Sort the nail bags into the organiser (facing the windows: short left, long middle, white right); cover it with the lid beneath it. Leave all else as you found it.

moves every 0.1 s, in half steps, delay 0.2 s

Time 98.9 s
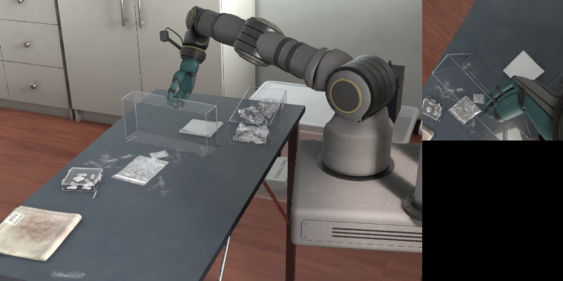C527 R470662629456532416515595529012t513526605i518550605m505551605e521613588

Rt500483500i500519500m499518500
Rt500483500i500518500m499519500
Rt500489500
hold
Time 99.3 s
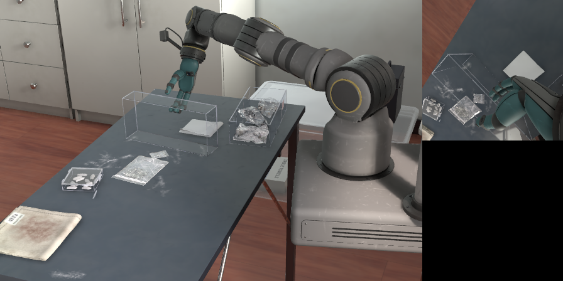C527 R470662629456532416515595529056t513504605i518574605m504571606e521613588

hold
hold
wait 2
R500496500508500494500m500501500
R501492502519500490500
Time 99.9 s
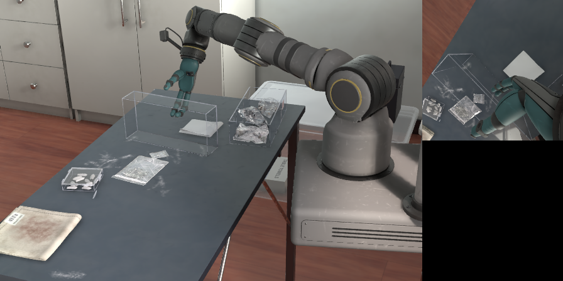C527 R470662629456532416515595529074t513496605i518582605m503582606e521613588

R502486499537500480500
R501482497550500474500e436450410
R499476491560500468500
R497474488563500465500
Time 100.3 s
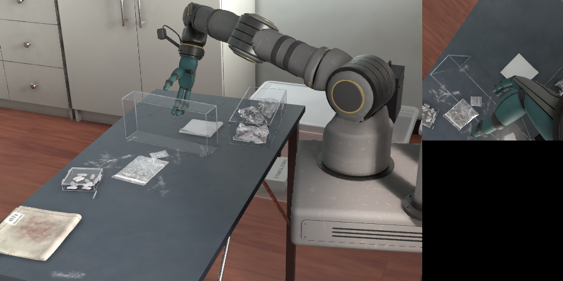C527 R470661629459548422523588542074t513496605i518582605m503583606e515607580

R492474484567500463500
R491480482567500463500
R490484481568500462500
R488488479567500463500e463526376
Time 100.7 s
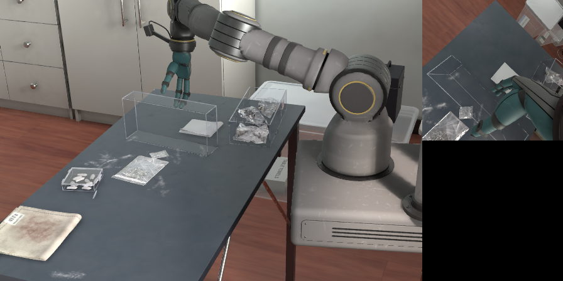C527 R470658628470578444537563568074t513496605i518582605m503583606e506602562

R490494481565500464500e470542386
R489498483560500468500e479552396
R490502485557498470500e485556412
R490504488552498473500e489564428
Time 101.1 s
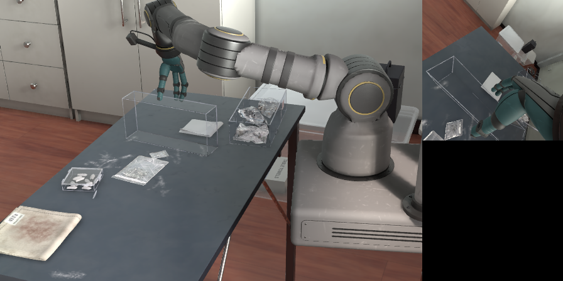C527 R469658626487596475546528584074t513496605i518582605m503583606e501606544

R492506491544498476500e495562441
R493508493537500480500e497554456
R497506495
R498504497514500493500
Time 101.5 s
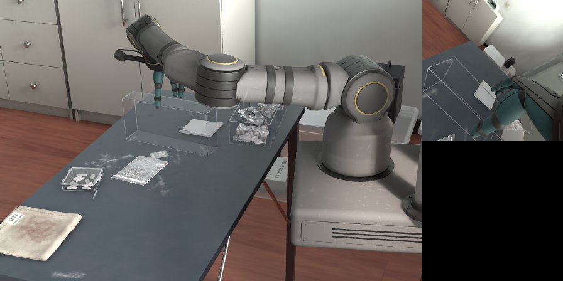C527 R468659625501600502547497588074t513496605i518582605m503583606e500615534

hold
R500500500502500499500
hold
hold
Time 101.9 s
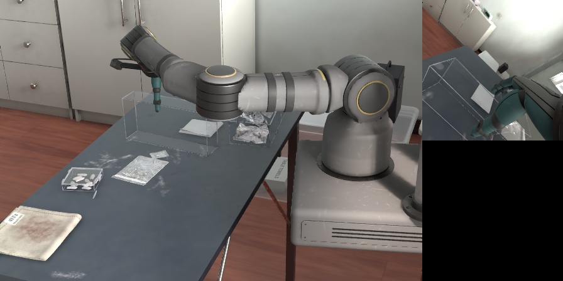C527 R468659624503600506547493588074t513496605i518582605m503583606e500618532

R502502503t500505500i500495500m500495500
R501504504t500511500i500489500m500489500
Rt500511500i500489500m500489500
Rt500510500i500489500m500488500
R501502502t500511500i500488500m500488500
Rt500499500i500501500m500497500
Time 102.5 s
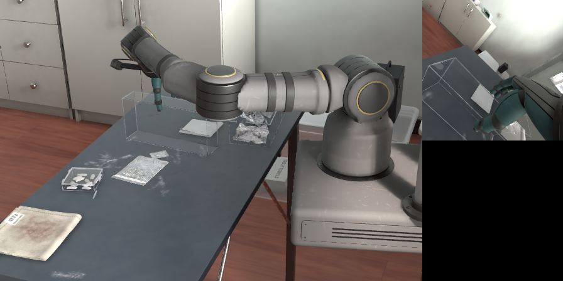C527 R468660625503600506547493588052t513507605i518571605m503571606e500618532

Rt500512499i500495499m500499499
Rt501524496i500488498m500496498
R500500500t502532494i499482497m500491498
Rt502529494i499481497m500490498
